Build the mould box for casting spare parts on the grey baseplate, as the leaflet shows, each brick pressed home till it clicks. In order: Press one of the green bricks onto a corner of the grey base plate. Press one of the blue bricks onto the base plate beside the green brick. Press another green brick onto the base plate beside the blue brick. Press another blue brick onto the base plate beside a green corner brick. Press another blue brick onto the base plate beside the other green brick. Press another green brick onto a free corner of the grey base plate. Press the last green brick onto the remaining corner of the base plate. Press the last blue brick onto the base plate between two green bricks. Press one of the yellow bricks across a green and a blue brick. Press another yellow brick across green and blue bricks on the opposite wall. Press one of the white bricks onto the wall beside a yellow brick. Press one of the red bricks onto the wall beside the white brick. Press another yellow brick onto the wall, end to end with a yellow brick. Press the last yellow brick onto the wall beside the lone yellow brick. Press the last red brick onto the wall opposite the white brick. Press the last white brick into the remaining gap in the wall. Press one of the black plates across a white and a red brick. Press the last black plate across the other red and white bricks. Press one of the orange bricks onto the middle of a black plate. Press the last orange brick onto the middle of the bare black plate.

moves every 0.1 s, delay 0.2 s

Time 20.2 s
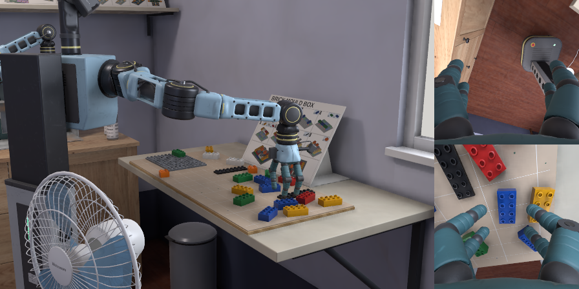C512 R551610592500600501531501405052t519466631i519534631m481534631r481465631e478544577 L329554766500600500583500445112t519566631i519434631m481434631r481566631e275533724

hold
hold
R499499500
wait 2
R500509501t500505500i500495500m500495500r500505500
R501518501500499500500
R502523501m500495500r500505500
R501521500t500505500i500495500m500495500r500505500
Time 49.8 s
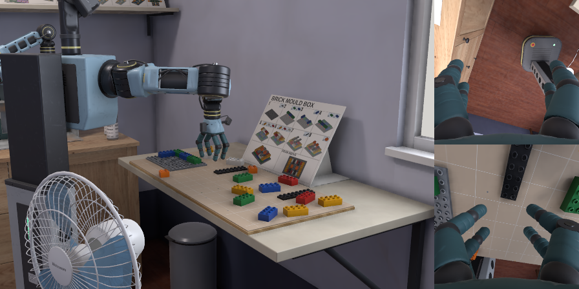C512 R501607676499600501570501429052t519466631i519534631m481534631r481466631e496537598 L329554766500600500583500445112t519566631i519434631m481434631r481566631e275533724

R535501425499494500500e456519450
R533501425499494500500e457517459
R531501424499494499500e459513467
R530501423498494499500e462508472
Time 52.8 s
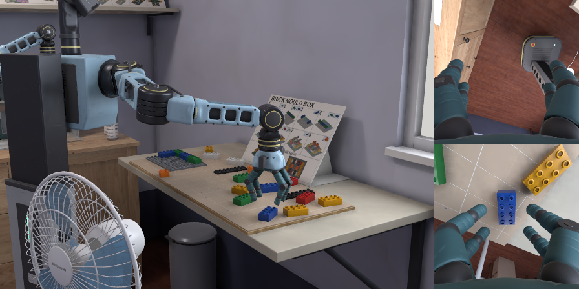C512 R537610572500600500587500452052t519466631i519534631m481534631r481466631e462545567 L329554766500600500583500445112t519566631i519434631m481434631r481566631e275533724

R500523500t500505500i500495500m500495500e501507502
R500522500t500506500i500495500m500495500r500505500e503510503
R500517500t500506500i500495500m500495500r500506500e501506502
R499512500t500506500i500495500m500495500r500506500e500503501
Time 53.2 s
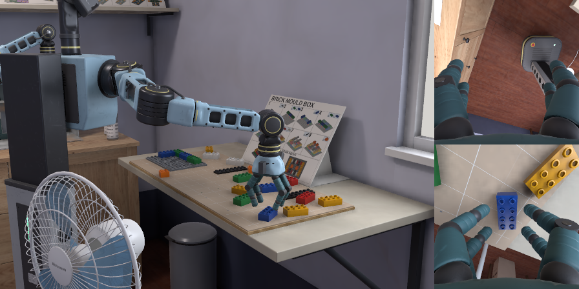C512 R537616572500600500587500452043t519471631i519530631m481529631r481470631e463548568 L329554766500600500583500445112t519566631i519434631m481434631r481566631e275533724

Rt500506500i500495500m500495500r500506500e501503501
Rt500506500i500495500m500495500r500506500
Rt500506500i500495500m500495500r500506500
Rt500502500i500499500m500499500r500502500
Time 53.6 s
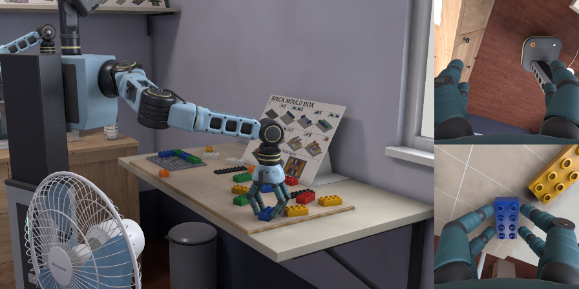C512 R537620572500600500588500452030t519478632i519525631m481524631r481477631e463549569 L329554766500600500583500445112t519566631i519434631m481434631r481566631e274533724

Rt500511496i500484495m500484495r500516495
R500500500t500520491i500469486m500470486r500529486
R500495502t500527486i500460477m500460477r500538477
R500485504500501500500t500525487i500460478m500461478r500537478
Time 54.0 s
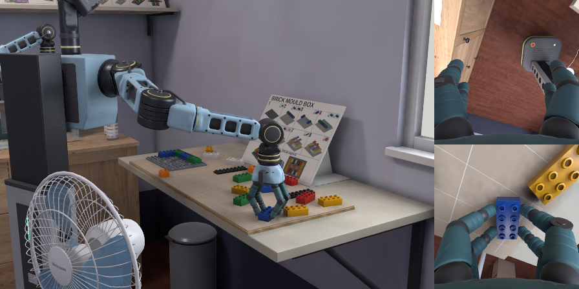C512 R537620572500600500588500452026t519481631i519523631m481522631r481480631e463549569 L329554766500600500583500445112t519566631i519434631m481434631r481566631e274532724

R499476517500502500500r500536479
R498471536500504500500
R496474556500506500500e503494500
R494481570500507500500e508497503
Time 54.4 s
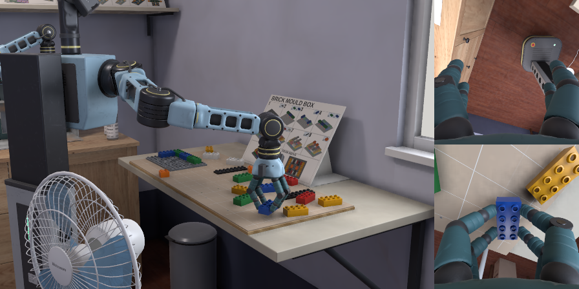C512 R537613577500600500586500450025t519482630i519523631m481522631r481481631e462546568 L329554765500600500583500445112t519566631i519434631m481434631r481566631e274532724

R490488578500507500500e513500506
R487494581500507500500e518500509
R483497581501507500500e522500512
R479499580501508500500e524499514
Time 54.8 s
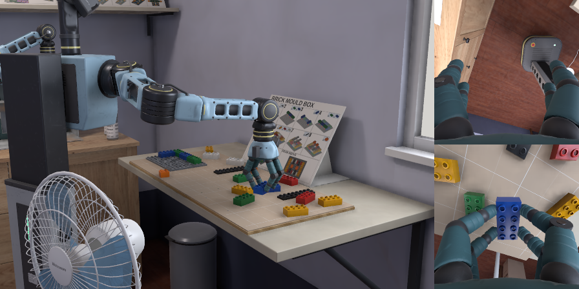C512 R534608603500600499582499443024t519482630i519523631m481522631r481481631e466546570 L329554766500600500583500445112t519566631i519434631m481434631r481566631e275533724

R475499579501508501500e527498517
R472500579501508500500e531495521
R469499578501507500500e533492524
R466500576501507500500e535491529
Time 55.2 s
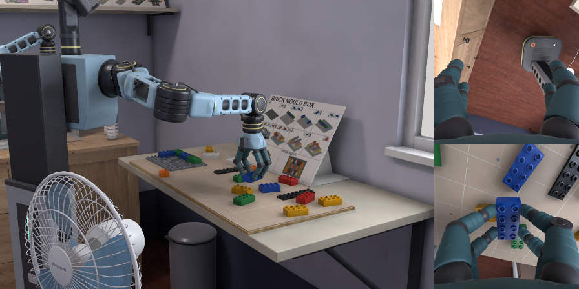C512 R527608630501600498576499435024t519482630i519523631m481522631r481481631e475545575 L329554766500600500583500445112t519566631i519434631m481434631r481566631e275533724

R463500574501507501500e536488533
R460500573501508501500e537487540
R457499571501508500500
R454499569501508500500
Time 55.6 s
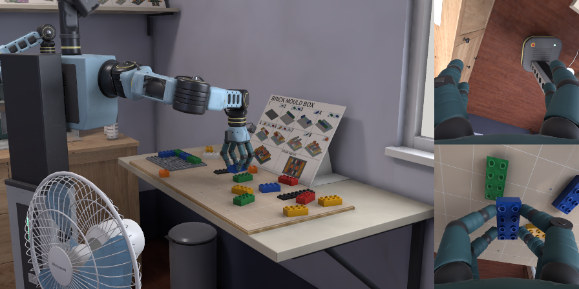C512 R515608656500600498570498429024t519482630i519523631m481522631r481481631e488541586 L329554766500600500583500445112t519566631i519434631m481434631r481566631e275533724

R451499567501507500500
R448500565501507501500
R445500563501507501500t500523489
R443500561501508500500e515485575
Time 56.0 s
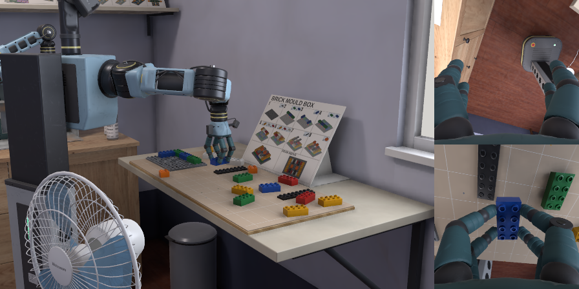C512 R500608680501600498564498423024t519482630i519523631m481522631r481481631e500534607 L329554766500600500583500445112t519566631i519434631m481434631r481566631e275533724

R442501557501508500500e508486574
R443503552501507500500e501490572
R450505543501506501500e496495562
R462507531501505501500e494499547
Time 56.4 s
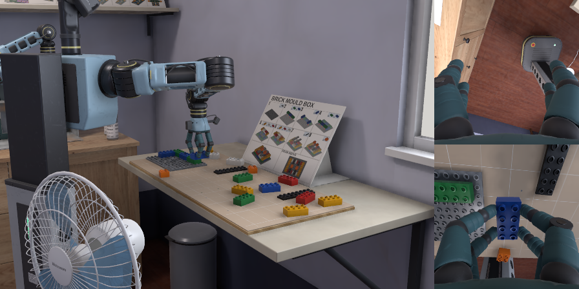C512 R481609700501600497556497417025t519482630i519523631m481522631r481481631e504529632 L329554766500600500583500445112t519566631i519434631m481434631r481566631e275533724

R475507519
R487505509
hold
hold
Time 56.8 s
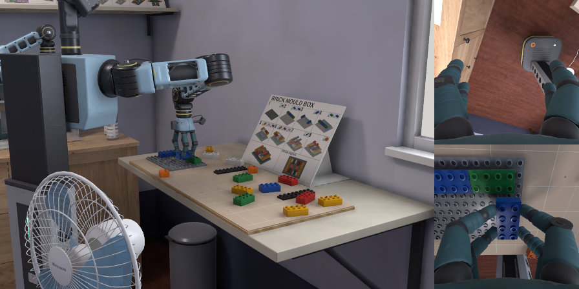C512 R470611708501600497553497415025t519482630i519523631m481522631r481481631e502529645 L328554766500600500583500445112t519566631i519434631m481434631r481566631e274533724

hold
R500500499501500500500
hold
hold
R501503499500499500500
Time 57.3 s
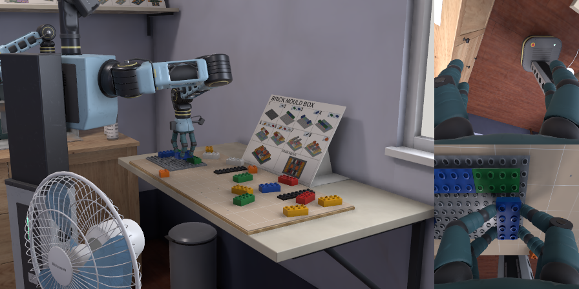C512 R470611709500600498553498415025t519482630i519523631m481522631r481481631e502529645 L328554766500600500583500445112t519566631i519434631m481434631r481566631e274533724

R501507499500498501500
R501511500
R501512499500498500500
R501511499
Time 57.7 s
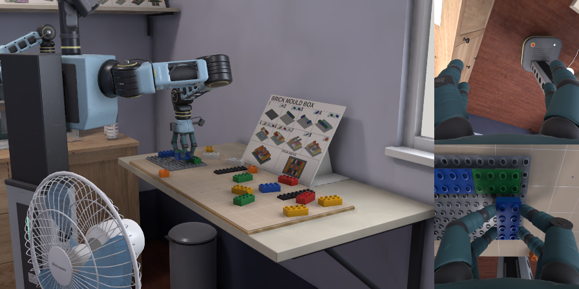C512 R470613709500600498554499416025t519482630i519523631m481522631r481481631e502530646 L328554766500600500583500445112t519566631i519434631m481434631r481566631e274533724

R501509500
R501508500
R501507499
R500508499
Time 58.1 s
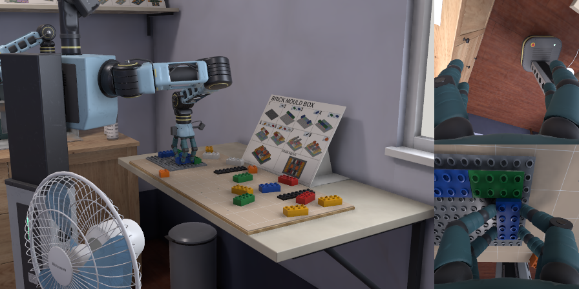C512 R471617709500600498555498416025t519482630i519523631m481522631r481481631e502532647 L328554766500600500583500445112t519566631i519434631m481434631r481566631e274533724

R500509499
R500512499
R500516498t500524488i500462479m500462479r500536479
R500517498
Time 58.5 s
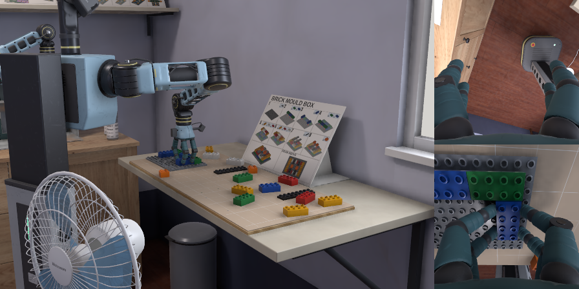C512 R471618709501600498555498416024t519482630i519523631m481522631r481481631e502533648 L328554765500600500583500445112t519566631i519434631m481434631r481566631e274533724

hold
hold
hold
R501508498
R501502498
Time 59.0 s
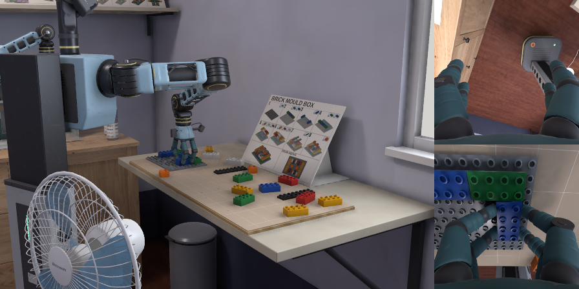C512 R470618709501600499555498416024t519483629i519523630m481522631r481482630e502533648 L328554765500600500583500445112t519566631i519434631m481434631r481566631e275533724

R501501497500501501500
R501501496
hold
R501502495
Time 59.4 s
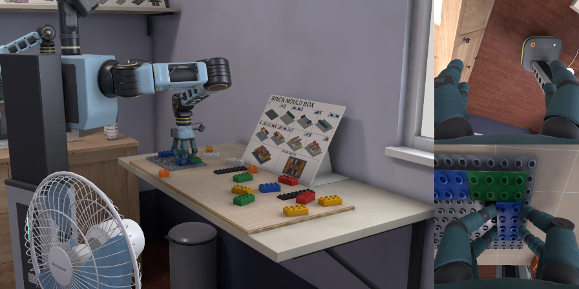C512 R470618709500600498554498416024t519483629i519523630m481522631r481482630e502533647 L328554766500600500583500445112t519566631i519434631m481434631r481566631e275533724

R501506496
R501509497
R500513498
R500516498
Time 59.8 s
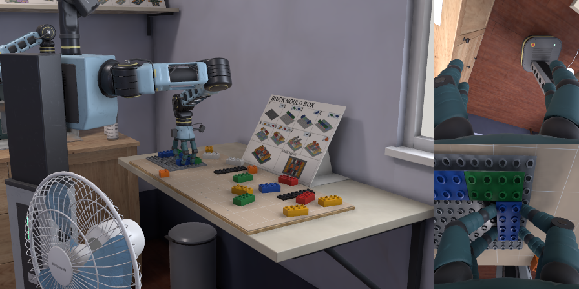C512 R471618709500600499554499416024t519483629i519523630m481522631r481482630e502533647 L328554766500600500583500445112t519566631i519434631m481434631r481566631e274533724

R501516498
R501514498
hold
hold
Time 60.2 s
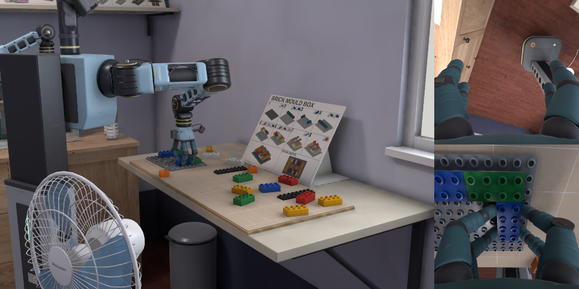C512 R471619709501600499554499416024t519483629i519523630m481522631r481482630e502534647 L328554766500600500583500445112t519566631i519434631m481434631r481566631e275533724

hold
R501507498t500512495i500479492m500479492r500519492
R501501498t500500501i500501500m500501500r500501500
R501500498t500498500i500502500m500502500r500498500
R501498498t500496500i500504500m500504500r500496500
R502489498501500499500t500488500i500510500m500510500r500488500e500492498
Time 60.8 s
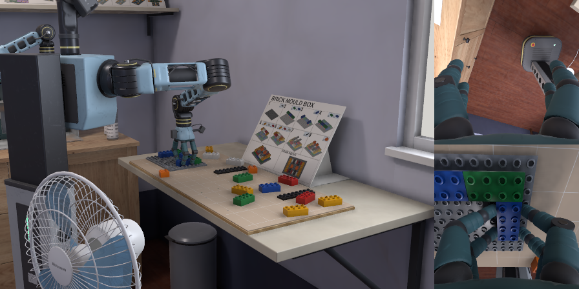C512 R471619709500600498554498416027t519481630i519525630m481524631r481480630e502534647 L328554766500600500583500445112t519566631i519434631m481434631r481566631e275533724

R505477496502499498500t500484501i500512501m500512500r500485501
R519468487504499495500t500489501i500507501m500507500r500489501
R536466476506499492500i500502500
R551473464507499490500i500499500
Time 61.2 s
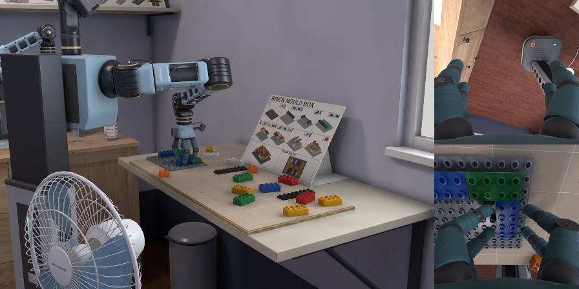C512 R472615708502600500555499416049t519468630i519534631m481533631r481469631e503530643 L329554766500600500583500445112t519566631i519434631m481434631r481566631e274533724

R561482455508499488500
R564490449508499488500
R564496445508499487500
R562499442508499487500
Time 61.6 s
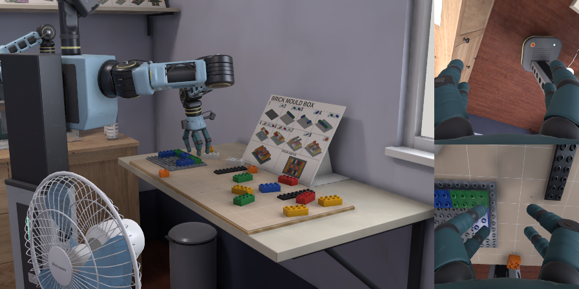C512 R490606697513599509556500417052t519466631i519535631m481534631r481466631e503531617 L328554766500600500583500445112t519566631i519434631m481434631r481566631e274533724

R559502440508499487500
R555503440507499488500e452528428
R550505442507499488500e450525442
R539508453505500490500e458520458
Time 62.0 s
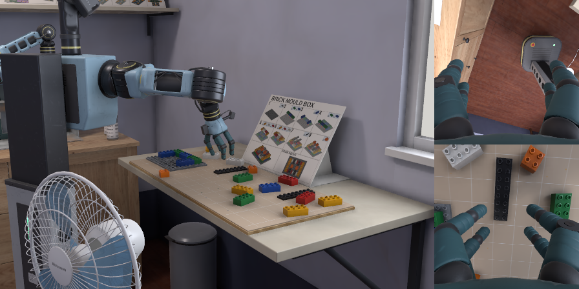C512 R511605678526594520557501418052t519466631i519534631m481534631r481466631e490540589 L329554766500600500583500445112t519566631i519434631m481434631r481566631e275533724

R528510465504500492500e469512473
R515507480
R507504491
hold
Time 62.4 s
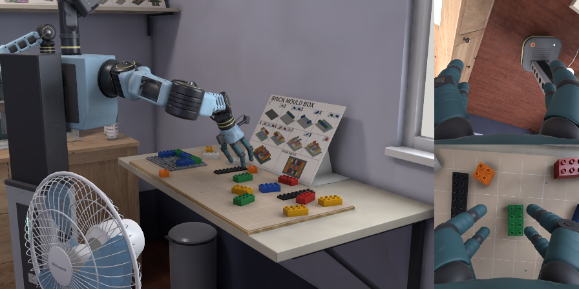C512 R524607663536590526558501418052t519466631i519534631m481534631r481466631e478546577 L329554766500600500583500445112t519566631i519434631m481434631r481566631e275533724

hold
hold
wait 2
R499508500t500505500i500495500m500495500r500505500
R498516500
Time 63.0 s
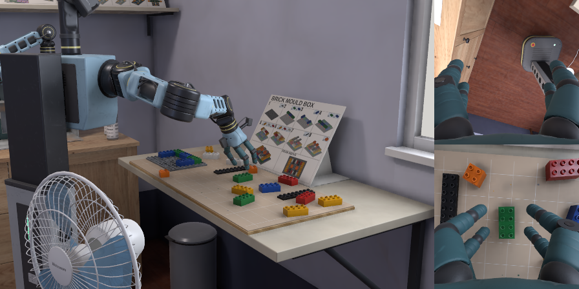C512 R525608662537589526558500418052t519466631i519534631m481534631r481466631e478546577 L329554766500600500583500445112t519566631i519434631m481434631r481566631e275533724

R498521500i500495500r500505500
R499522499t500505500i500495500m500495500r500505500e508491505
R499519499i500495500m500495500r500505500e508490505
R499514499t500504500i500495500m500495500r500505500e507490504
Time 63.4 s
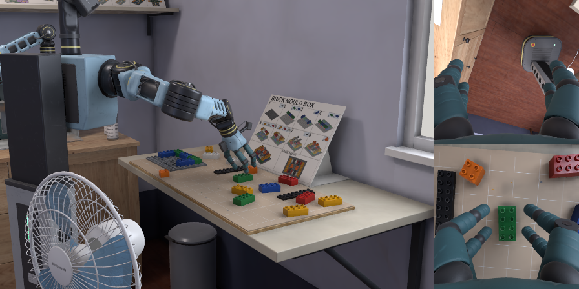C512 R525613662537589526558500418043t519471631i519530631m481530631r481470631e480544578 L329554766500600500583500445112t519566631i519434631m481434631r481566631e275533724

R499508500t500504500i500495500m500495500r500505500e504496503
Rt500504500i500495500m500495500r500505500e502498501
Rt500504500i500495500m500495500r500505500
Rt500504500i500495500m500495500r500505500
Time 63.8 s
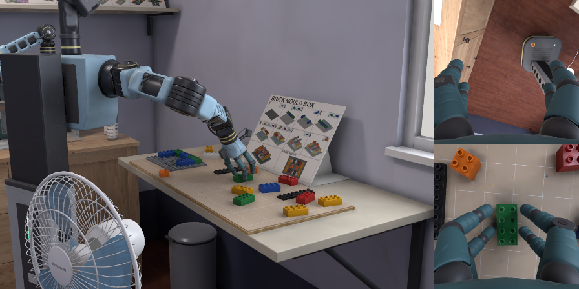C512 R525618662537589526558500418032t519476631i519524631m481525631r481476631e481542580 L329554766500600500583500445112t519566631i519434631m481434631r481566631e275533724

Rt500504500i500495500m500501500r500501500
Rt500504501i500495500m500501500
Rt500504501i500495500
Rt500505500i500495500r500500499
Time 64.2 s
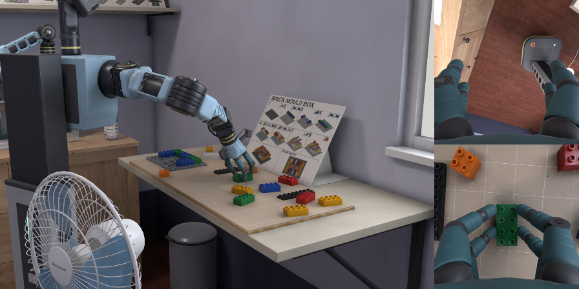C512 R525618662537589526558500418022t519481631i519519631m481524631r481478632e482542580 L329554766500600500583500445112t519566631i519434631m481434631r481566631e275533724

Rt500506500i500495500
Rt500506500i500495500
Rt500506500i500495500
Rt500506500i500495500
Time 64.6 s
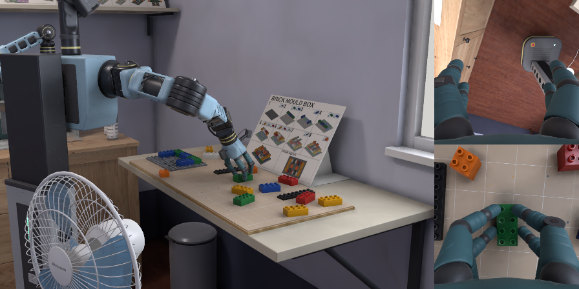C512 R525618662537589526558500418010t519487631i519513631m481524631r481477631e482542580 L329554766500600500583500445112t519566631i519434631m481434631r481566631e275533724

Rt500505498i500493497m500492498r500507499
Rt500515492i500478488m500477491r500522492
Rt499523485i500466477m500464482r500534483
Rt499526483i500462473m500462479r500537479
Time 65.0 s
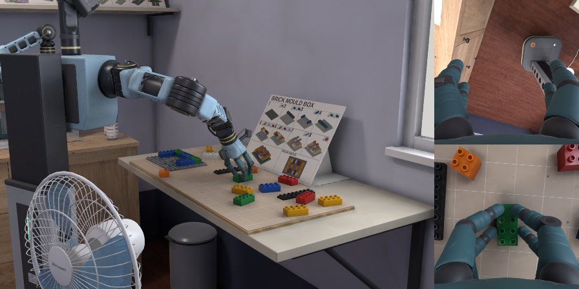C512 R525618662537589526558500418007t519489632i519512632m481523631r481479631e482542580 L329554766500600500583500445112t519566631i519434631m481434631r481566631e275533724

Rt499526484r500536480
hold
Rr500535481
hold
